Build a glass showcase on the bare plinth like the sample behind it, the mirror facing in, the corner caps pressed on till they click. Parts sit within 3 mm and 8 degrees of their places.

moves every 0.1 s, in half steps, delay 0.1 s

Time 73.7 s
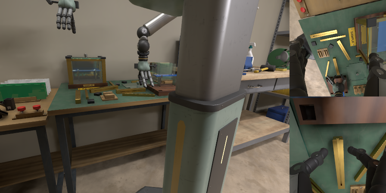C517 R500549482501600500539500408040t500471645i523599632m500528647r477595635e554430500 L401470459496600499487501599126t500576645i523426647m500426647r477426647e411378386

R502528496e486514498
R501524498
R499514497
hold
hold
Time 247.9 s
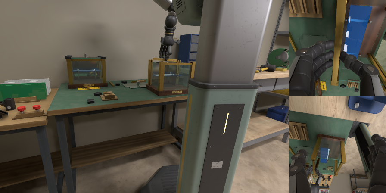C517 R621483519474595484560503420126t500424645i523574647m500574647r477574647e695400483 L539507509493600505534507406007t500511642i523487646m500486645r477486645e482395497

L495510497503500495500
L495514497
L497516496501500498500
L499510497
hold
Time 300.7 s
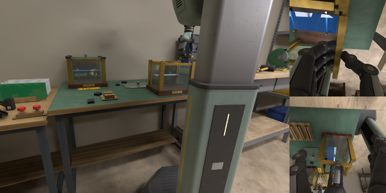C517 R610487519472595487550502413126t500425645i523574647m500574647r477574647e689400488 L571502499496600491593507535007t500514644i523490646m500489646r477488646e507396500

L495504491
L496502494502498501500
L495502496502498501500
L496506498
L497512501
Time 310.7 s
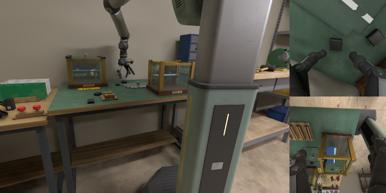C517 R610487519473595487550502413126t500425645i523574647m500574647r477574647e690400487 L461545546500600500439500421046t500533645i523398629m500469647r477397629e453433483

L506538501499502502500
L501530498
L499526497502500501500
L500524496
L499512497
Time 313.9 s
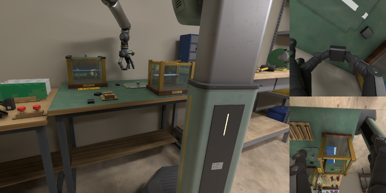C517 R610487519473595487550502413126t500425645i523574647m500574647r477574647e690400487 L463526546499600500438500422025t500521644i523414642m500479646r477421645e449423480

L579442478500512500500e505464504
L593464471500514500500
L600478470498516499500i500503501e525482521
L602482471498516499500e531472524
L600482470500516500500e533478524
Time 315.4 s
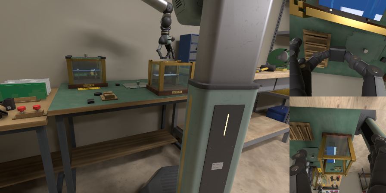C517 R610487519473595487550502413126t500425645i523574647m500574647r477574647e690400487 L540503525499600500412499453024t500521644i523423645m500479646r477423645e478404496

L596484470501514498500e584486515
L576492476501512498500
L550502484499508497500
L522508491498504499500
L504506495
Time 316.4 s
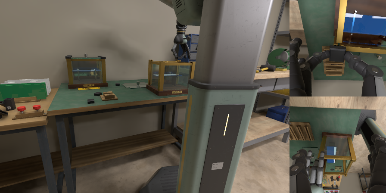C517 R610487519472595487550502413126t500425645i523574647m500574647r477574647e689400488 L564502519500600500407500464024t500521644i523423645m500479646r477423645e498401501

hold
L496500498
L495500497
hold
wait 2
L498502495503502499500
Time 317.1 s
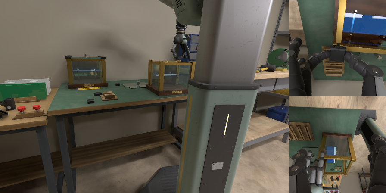C517 R610487519472595487550502413126t500425645i523574647m500574647r477574647e689400488 L563502519500600500407500464024t500521644i523423645m500479646r477423645e498401501

L499506493504502497500
L498506495
L497504496503500499500t500468484m500548467
L497506496
L497512496
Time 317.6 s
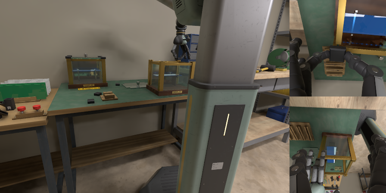C517 R610487519472595487550502413126t500425645i523574647m500574647r477574647e689400488 L563504518501600502406501465024t500521644i523423645m500479646r477423645e497402501

L498514499
L498516499
L497518496
L495524496
L497530496t500467483m500548470
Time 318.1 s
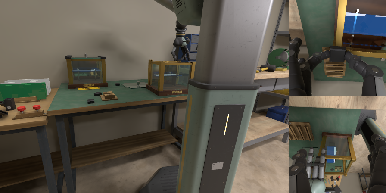C517 R610487518472595487550502413126t500425645i523574647m500574647r477574647e689400488 L564507518501600502406502465024t500521643i523423645m500479645r477423645e497404501

L497538496
hold
hold
L497536496
hold
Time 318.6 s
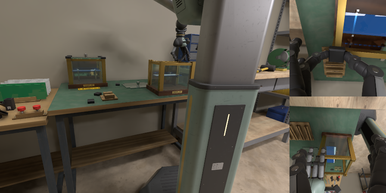C517 R610487518472595487550502413126t500425645i523574647m500574647r477574647e689400488 L563507518500600503406501465024t500520642i523423645m500478645r477423645e498405501

hold
L495526496t500476490m500540480
L495518496t500492498m500515496
L497512496t500500499m500500501
L497508496t500501500
L495506496m500501500
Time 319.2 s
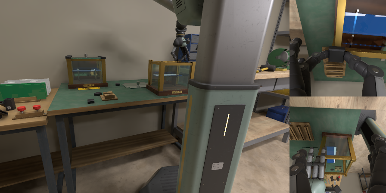C517 R610487519472595487550502413126t500425645i523574647m500574647r477574647e689400488 L564507518501600502406501465027t500520642i523423645m500476646r477423645e497405501

L496502494t500501500m500501499
L498500495t500504501m500499499
L497494496t500509502i500492496m500496500r500492496
L496466498t500512503i500486492m500495500r500484491e498474495
L489442499503496499500i500486492r500483490
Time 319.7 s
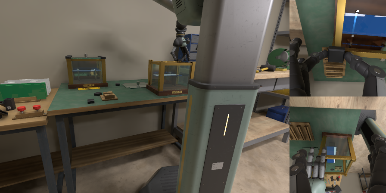C517 R610487519472595487550502413126t500425645i523574647m500574647r477574647e689400488 L563507518501600502406501465033t500523642i523421645m500473646r477421645e497405501

L452456499502482501500t500505502i500487491r500484489
L410484499500466500500i500489492
L386502501500458500500i500491493r500493494
L386512503498460499500r500496497e407508471
L386514501498458499500i500496497r500497498e413506465
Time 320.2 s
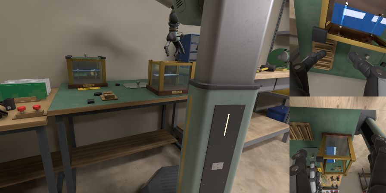C517 R610487519472595487550502413126t500425645i523574647m500574647r477574647e689400488 L547499519500600503416502446046t500532645i523402633m500469646r477401631e481400496

L389512500500458500500i500497498
L389512500500460500500
L388512502498460499500
L386514501497458501500e430510451
L388514502499458502500
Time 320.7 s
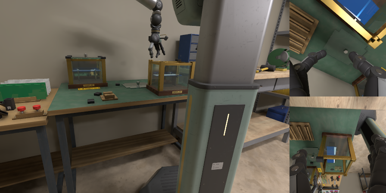C517 R610487519472595487550502413126t500425645i523574647m500574647r477574647e690400487 L517503520501600502442502418046t500532645i523397629m500469646r477397629e457403484

L388512502500460500500
L391512501500460500500
L391512501499460502500
L389512500499460502500e459510452
L393512502500460500500e469508459
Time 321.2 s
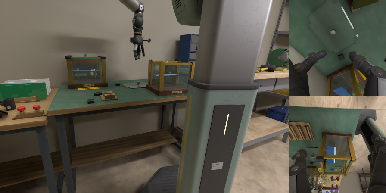C517 R610487519472595487550502413126t500425645i523574647m500574647r477574647e690400487 L486506521500600501478501402046t500532645i523397629m500469646r477397629e440408469

L393514502499460502500
L394526500499462502500
L402540500499464502500
L427566501502472501500
L455590501502484501500e505536513
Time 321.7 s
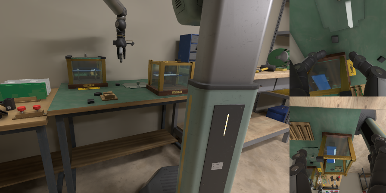C517 R610487519473595487550502413126t500425645i523574647m500574647r477574647e690400487 L457513522500600500515500401046t500532645i523397629m500469646r477397629e433412458

L481604498
L496604498501498503500
L502588496
L502570496
L502536496
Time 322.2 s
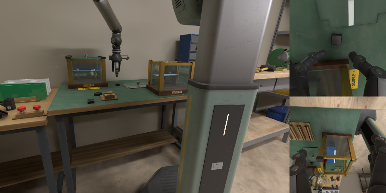C517 R610487519473595487550502413126t500425645i523574647m500574647r477574647e689400488 L451540522499600499523500403046t500532645i523397629m500469646r477397629e435424463

L502510496
hold
L501498498
L500502500
L505518504499502497500
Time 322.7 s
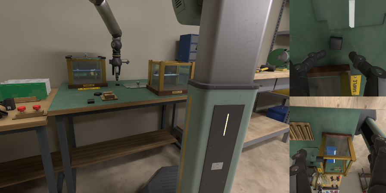C517 R610487519473595487550502413126t500425645i523574647m500574647r477574647e689400488 L451545522499600500523500403046t500532645i523397629m500469646r477397629e436427464

L507534508
L506536505e518520522
L502530501e515514516
L501526498
L502524496
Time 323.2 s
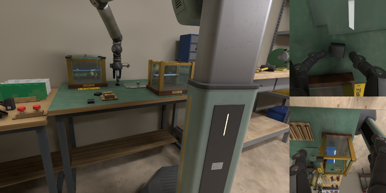C517 R610487519473595487550502413126t500425645i523574647m500574647r477574647e689400488 L452552524500600500522500402046t500532645i523397629m500469646r477397629e439431468

L501514498
hold
Lm500500501
hold
Lt500498500
L500500496t500495500m500504501
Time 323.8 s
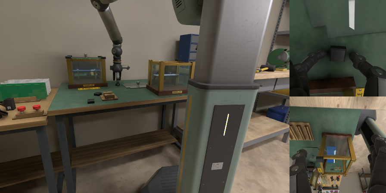C517 R610487519473595487550502413126t500425645i523574647m500574647r477574647e689400488 L452556523500600500522500402045t500533645i523397629m500469646r477397629e440433469

L500498496
Lt500495500m500505500
Lt500495500m500506500
Lt500495500m500506500
Lt500495500m500505500
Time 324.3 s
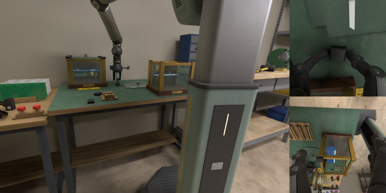C517 R610487519473595487550502413126t500425645i523574647m500574647r477574647e689400488 L452555523500600500522500402036t500527645i523397629m500473647r477397629e440433468

Lt500495500m500505500
Lt500495500m500506500
L501494498t500493498i500501501m500513496
L501470498t500480491i500503503m500532485r500503503
L502438501t500468483i500506505m500547471r500506505
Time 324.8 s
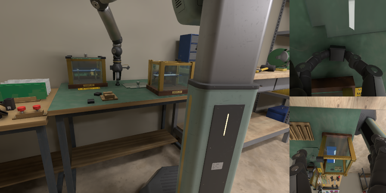C517 R610487519473595487550502413126t500425645i523574647m500574647r477574647e689400488 L452554523500600500522500402027t500522645i523398630m500477647r477398629e439433468

L502412501t500466481i500508506m500548468r500508506e484452483
L501398498i500506505m500549468r500506505e483444479
L501390498t500467482i500506505r500506505e483446479
L503390499500502500500i500507505r500507505e486448478
L513396495498508499500i500506504r500506504
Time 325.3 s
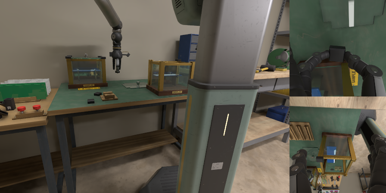C517 R610487518473595487550502413126t500425645i523574647m500574647r477574647e690400488 L452529523500600501522501402025t500520644i523407637m500478646r477406637e434420462

L524398491498516499500
L544406486498530499500i500504502r500504502
L564418477498542499500
L583440471500554500500i500504502m500550467r500504502e510464507
L593458467500564500500i500505502r500505502
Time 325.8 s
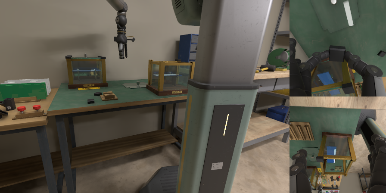C517 R610487519473595487550502413126t500425645i523574647m500574647r477574647e689400488 L461505520500600500500500400025t500520644i523414641m500478646r477414641e432409457

L599478465498566499500
L601490464498568499500i500505502r500505502
L601496464500568500500i500504502r500504502
L601498464501568498500e538482547
L604498463499570497500
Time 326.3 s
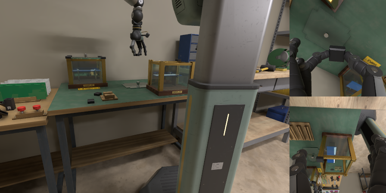C517 R610487519473595487550502413126t500425645i523574647m500574647r477574647e689400488 L491500510499600500436500423024t500520644i523421644m500478646r477421644e437403464

L601498464498568499500
L599498463498568499500
L600498461501570498500e566486558
L599498463501568498500e573486557
L599498463501568498500e582490556
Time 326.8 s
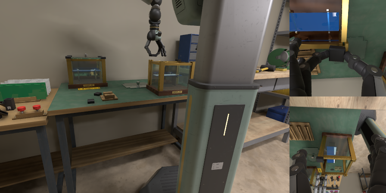C517 R610487519473595487550502413126t500425645i523574647m500574647r477574647e689400488 L519500500500600500402500480024t500520644i523422645m500478646r477422645e452399479

L599498463498568499500e587492555
L599498465498568499500e594492549
L599498463501568498500e599494543
L600498461501570498500e605494536
L599498463501568498500e606496528
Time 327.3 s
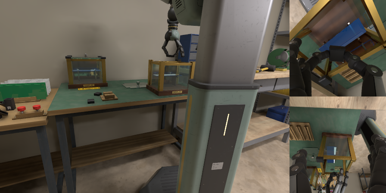C517 R610487519473595487550502413126t500425645i523574647m500574647r477574647e689400488 L547500491499600500411500545024t500520644i523422645m500478646r477422645e478396494

L598500462501568498500e605496521
L599500463501568498500
L594500465500566500500
L571506472500550500500
L547510480501534498500
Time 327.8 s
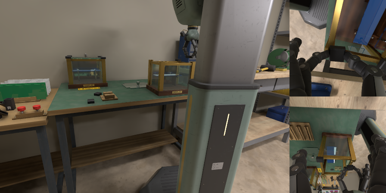C517 R610487519472595487550502413126t500425645i523574647m500574647r477574647e689400488 L574500482499600500454499589024t500520644i523422645m500478646r477422645e509395499

L523510489499518497500
L504506497
L496504498
hold
hold
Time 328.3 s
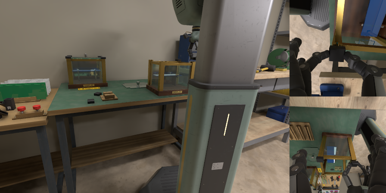C517 R610487519473595487550502413126t500425645i523574647m500574647r477574647e689400488 L578502480500600499465500594024t500520644i523422645m500478646r477422645e516396500

hold
hold
L493504497500502500500
L491508496
L494508495
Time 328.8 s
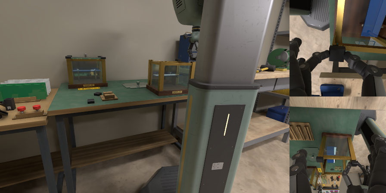C517 R610487519472595487550502413126t500425645i523574647m500574647r477574647e689400488 L578503480500600499465500594024t500520644i523422645m500478646r477422645e516397500

L495504496
L497508496
L499512497
L499516497
L498516499
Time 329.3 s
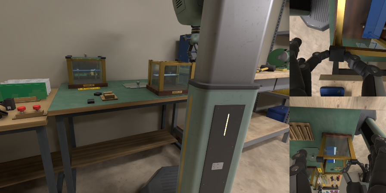C517 R610487519472595487550502413126t500425645i523574647m500574647r477574647e689400488 L578506480500600499465500594024t500520644i523422645m500478646r477422645e516399500

L496518498
L496524498
L495530497
L495536496m500550468
L495538496
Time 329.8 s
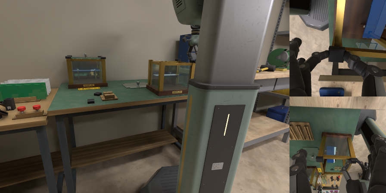C517 R610487518472595487550502413126t500425645i523574647m500574647r477574647e689400488 L578508480500600500465500594024t500519642i523422645m500477646r477422645e516400501

hold
hold
hold
L495526496t500476490m500541480
L495516496t500492498m500516496e499508502
L495512496t500501500m500501500e496506503
